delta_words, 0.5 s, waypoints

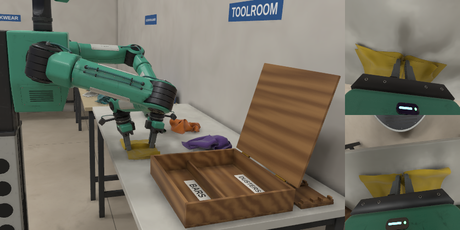R -182 512 1418, 17 98 7, -38 0 92, 13. L -80 512 1461, -17 98 -7, 37 0 -93, 13. Base. Camera 1378, 1 24 97, 100 -4 0

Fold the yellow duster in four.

R down 3 tipleft 1 close 6 L down 3 tipaway 0 close 6 B500500500
